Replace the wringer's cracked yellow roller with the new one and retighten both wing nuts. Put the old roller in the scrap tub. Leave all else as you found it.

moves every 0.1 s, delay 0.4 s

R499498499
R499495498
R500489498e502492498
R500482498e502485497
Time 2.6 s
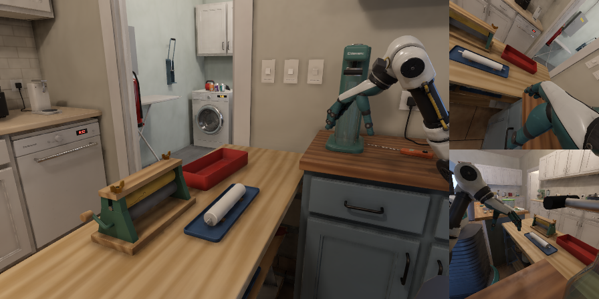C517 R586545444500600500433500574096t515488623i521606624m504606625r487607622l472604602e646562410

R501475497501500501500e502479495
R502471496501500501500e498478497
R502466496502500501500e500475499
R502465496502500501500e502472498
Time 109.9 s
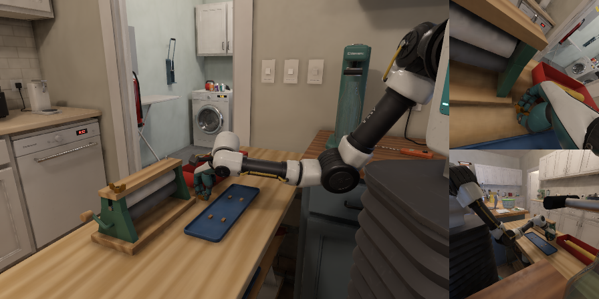C517 R482608467499600500441499581010t515535623i524560625m507559624r490541562l479540556e574570426

R492447499500494500500
R490444498500493500500
R488442498500491500500r500501499l500501499
R485443498500489499500
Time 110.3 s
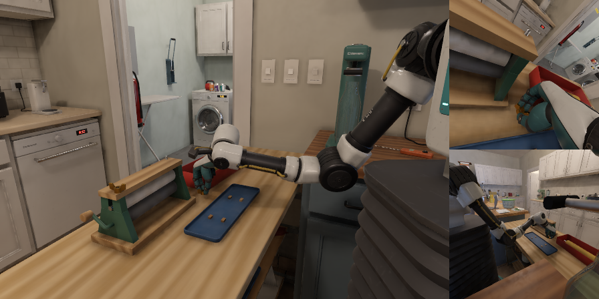C517 R481600467499600500440499580010t515535624i523560625m506558624r490540559l479540553e574569427

R480449498500486500500
R476461498500484500500r499501499
R473474498500482500500
R471483497500480500500
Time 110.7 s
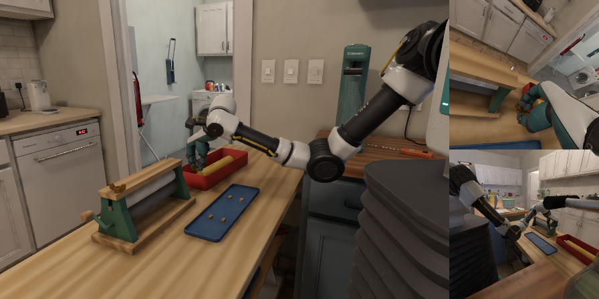C517 R477579467499600500431499573010t515535624i523560625m506558624r490542557l478541552e567564431

R472490497500480500500
R473492497500481501500
R476495498500484501500
R481499498500487501500
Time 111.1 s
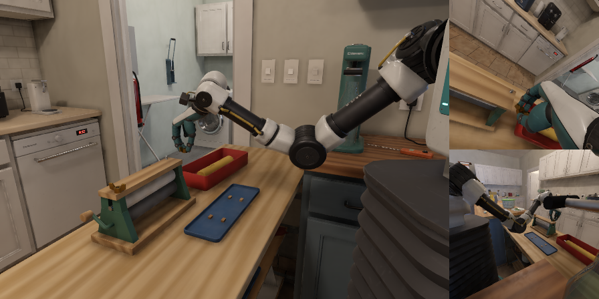C517 R466565466500600500416500555010t515535624i523560625m506558624r490543556l478542551e555555433

R488504498500491500500
R495508498
R499508498
R501504499500500501500
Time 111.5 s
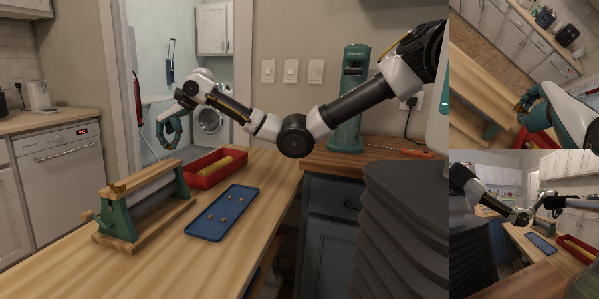C517 R455563466500600500405500532010t515535624i523560625m506558624r490543556l478542551e547548434

hold
Rt500511497m500497499
hold
R501499499
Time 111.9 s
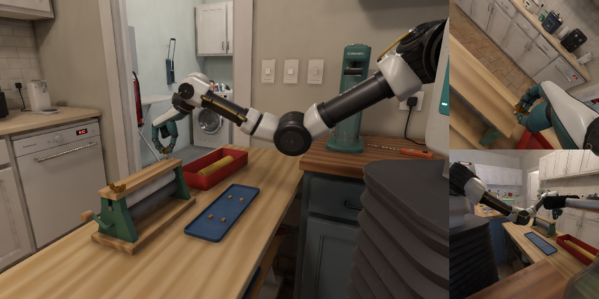C517 R453566466501600500404501527010t515535624i523560625m506558624r490543556l478542551e546546433

R502501499
R502502498
R502503498
R501503499
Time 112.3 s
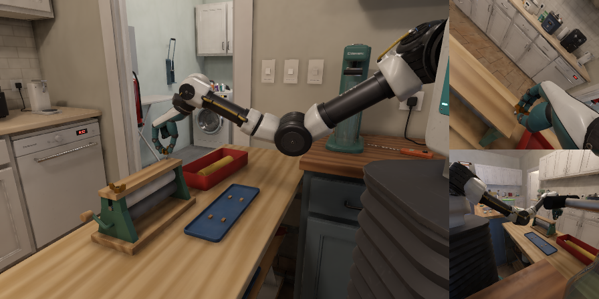C517 R453566466500600500404500527010t514535624i523560625m506559625r490543556l478542551e546546433

R501504499
R501503499
hold
R501498499
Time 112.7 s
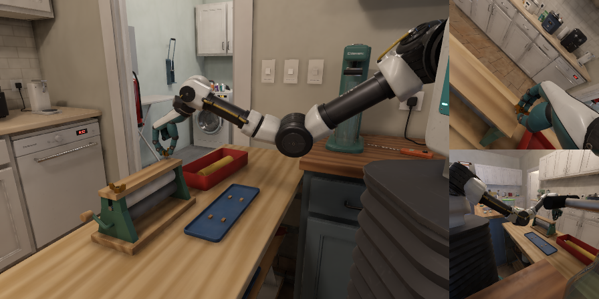C517 R453568466500600500404500527010t514535624i523560625m506559625r490543556l478542551e546547433

hold
hold
hold
hold
hold
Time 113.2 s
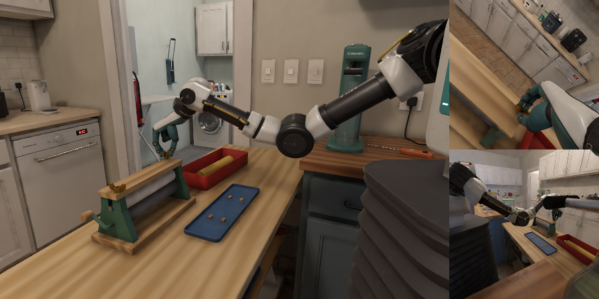C517 R453569466500600500404500527010t513535624i523560625m506559625r490543556l478542551e547547433

R501498498t502509497i499494498
R501497498t501503499i500498499m500499499
Rt500499500i500501500m500501500
R501496498t500497500i500503500m500503500
Rt500495500i500505500m500505500
R501497499t501484500i500515500m500516500r500498503l500499503
Rt501486500i500513500r500498506
Rm500509500r500498506l501497504
Rt501497500r500500502l501498503
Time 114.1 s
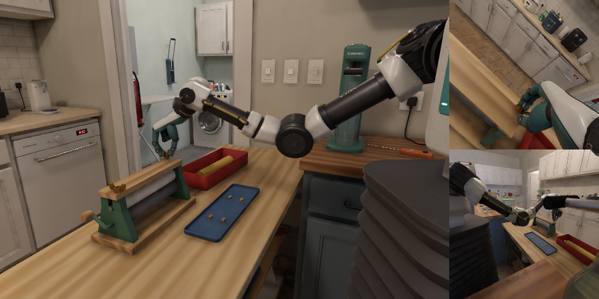C517 R453569466500600500404500527015t513532624i524562625m506562625r490543556l478542551e547547433

Rr500500502l501499503
Rr500500502
R502498499l501500502
Rr500500502
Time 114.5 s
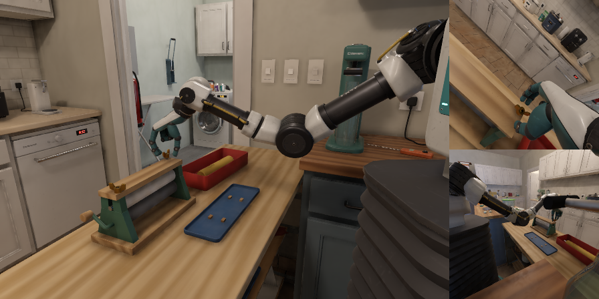C517 R453569466500600500404500527043t514518624i524576625m506576625r490540562l478539555e547547433

Rr500500502l500500501
Rl500500501
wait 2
R490498493
R479498489
R470498491
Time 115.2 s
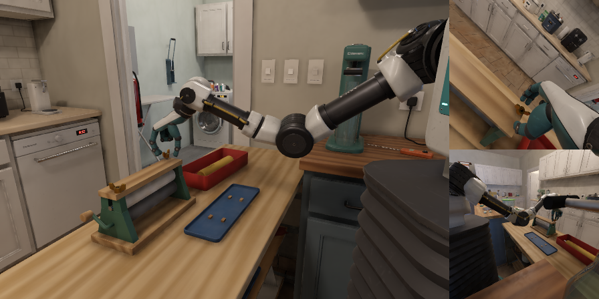C517 R453569466500600500404500527044t515517624i524576625m506576625r490540566l479538559e547547433

R469498500
R478497513
R490497522
R507498526t499505500
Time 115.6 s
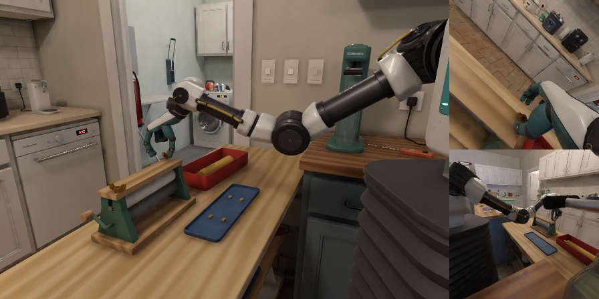C517 R447569463500600499404500527044t515517624i524576625m506576625r490540566l479538559e543545430

R519498520t498505500
R528499508t497503500
R528499493t496500500
R521500480t496497500
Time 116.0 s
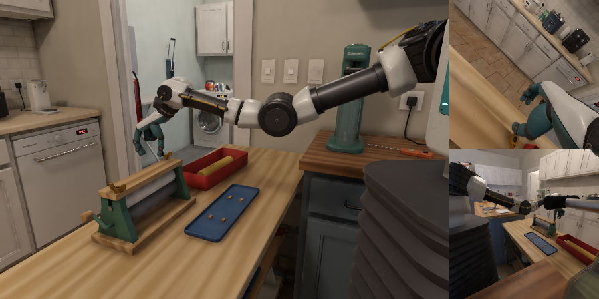C517 R440569468501600499404501527047t517514624i524576625m506576625r490540566l479538559e535532429

R509499472t498495500
R493499472t500494500
R481499479t502494501
R475498493t505497501
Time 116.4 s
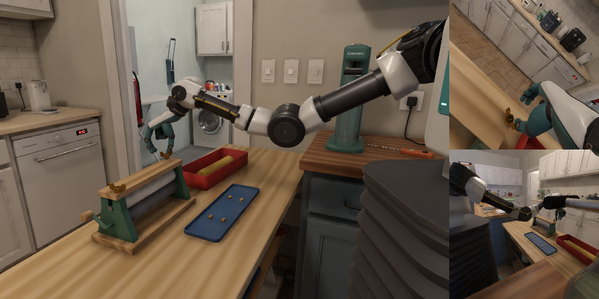C517 R448569472500600500404500527039t515523624i524576625m506576625r490540566l479538559e542540434

R476498506t506501501
R485498519t505505500
R497498525t503507500
R512497524t500507499
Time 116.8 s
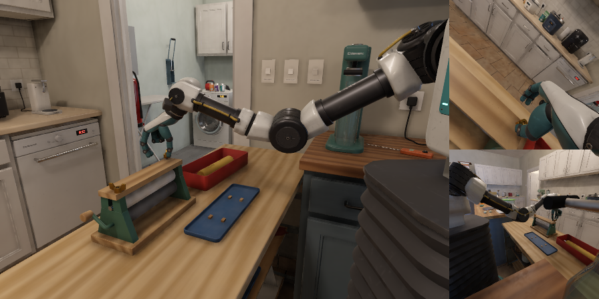C517 R445569463500600500404500527049t510513624i524576625m506576625r490540566l479538559e541543429

R523497516t497506499
R528499502
R527500489t494499500
R517500476t496496501
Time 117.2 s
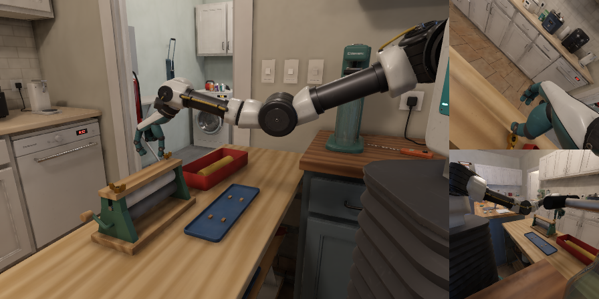C517 R440569470500600499404500527046t520515625i524576625m506576625r490540566l479538559e535532430

R504499471t498494501
R488499474t500494501
R478499484
R474498498t504499500
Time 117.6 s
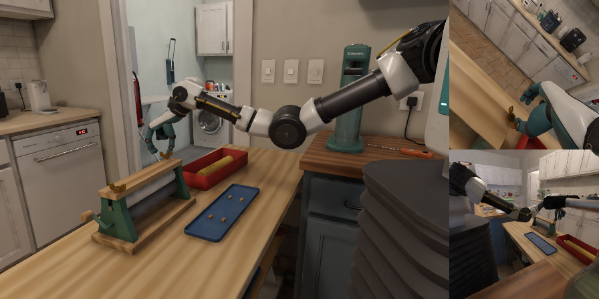C517 R449569471500600500404500527039t514523624i524576625m506576625r490540566l479538559e543541434

R478498512t506502500
R490497522t504505500
R503498526t502506500
R517498521t499507499
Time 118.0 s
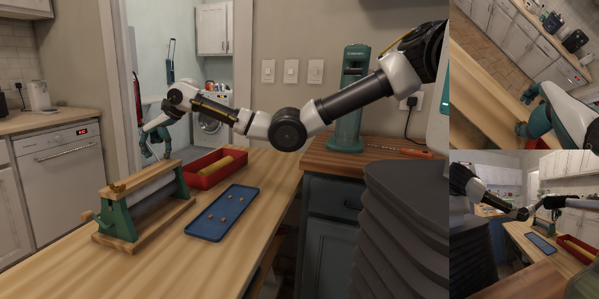C517 R444570463500600500404500527049t511513625i524576625m506576625r490540566l479538559e540542428

R526498512t497505499
R528499496t495501499
R524499483t495497500
R511500473t496495501
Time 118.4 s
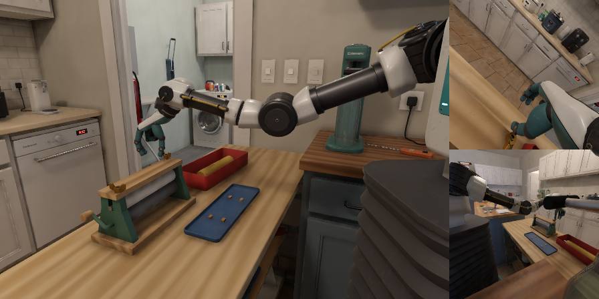C517 R440570469500600499404500527047t519515625i524576625m506576625r490540566l479538559e535532430

R498500471t499494501
R483499478t501494501
R475498489t504497501
R475498504
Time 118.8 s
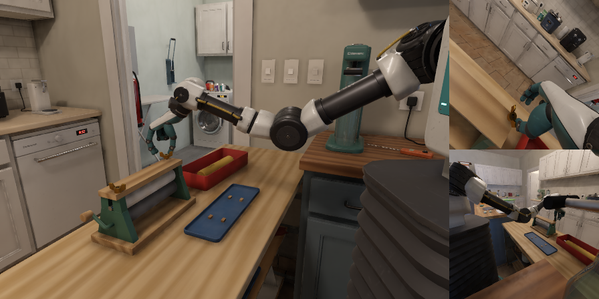C517 R450569469500600500404500527039t514522623i524576625m506576625r490540566l479538559e543543434

R482498516t505504500
R496497525t503506500
R509497525t501507499
R521498517t498507499
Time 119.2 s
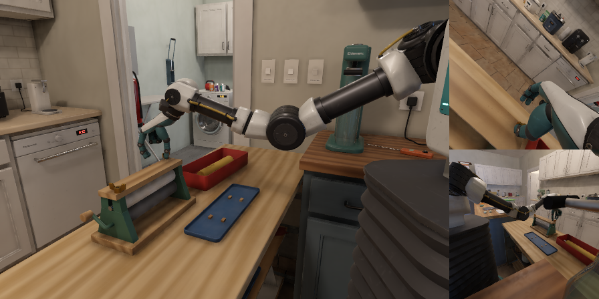C517 R443570463500600500404500527050t512511625i524576625m506576625r490540566l479538559e539541428

R528499506
R527500491t495500500
R521500479t495496501
R506499472t497494501
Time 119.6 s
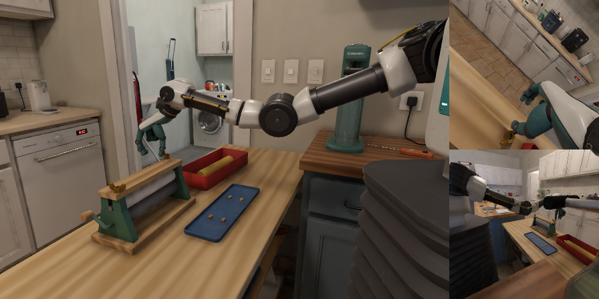C517 R441570471500600499404500527043t520518624i524576625m506576625r490540566l479538559e535532431

R492499472t500494501
R479498482t502495500
R474498494t504498500
R477498510t506501500
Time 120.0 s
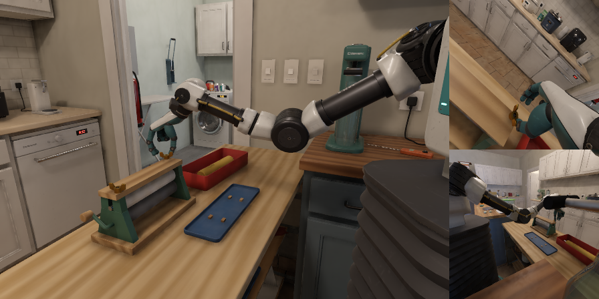C517 R450570468500600500404500527040t513522624i524576625m506576625r490540566l479538559e544544433

R486498521t505505500
R501497526t502506500
R514497523t499507500
R524498513t497506500
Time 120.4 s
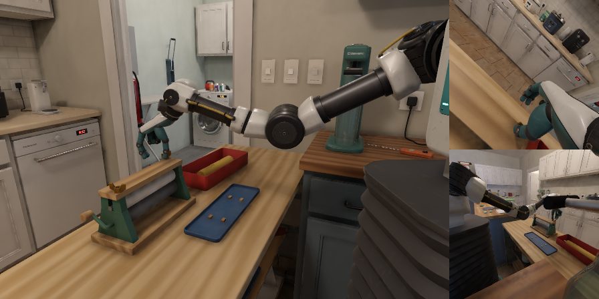C517 R443570463500600500404500527050t512512624i524576625m506576625r490540566l479538559e539540428

R529499500t495502500
R525500485t495499500
R516500475t496495500
R499499472t498494500
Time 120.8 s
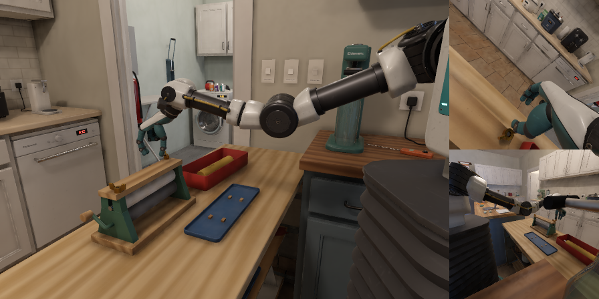C517 R442570472500600500404500527042t520520624i524576625m506576625r490540566l479538559e536533431

R487498476t501494500
R487498486t503495500
R494498493t505499500
Rt505502500
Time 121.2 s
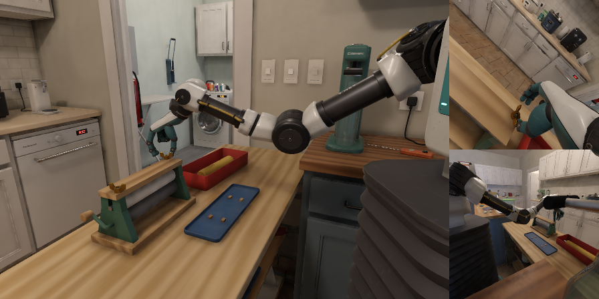C517 R450570467500600500404500527040t512521624i524576625m506576625r490540566l479538559e544544433

Rt505504500
hold
R500498499t504505500
R498498501t503506500
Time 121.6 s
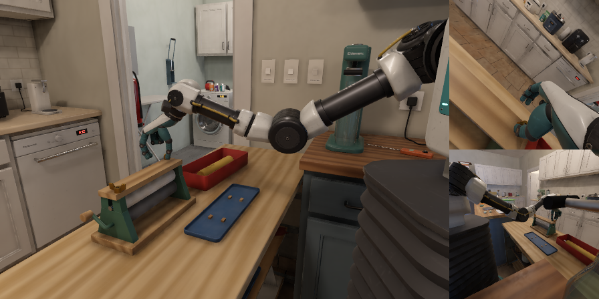C517 R446570463500600500404500527049t512513624i524576625m506576625r490540566l479538559e541543428

R496498502
R495498502t502506500
R495498502
R495497502t500506500
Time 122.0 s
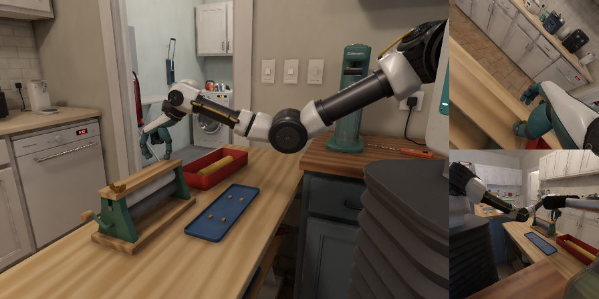C517 R446570463500600500404500527047t516514624i524576625m506576625r490540566l479538559e541543428

R495498502t499506500
R496498503
R496498504t498508500
R497498505
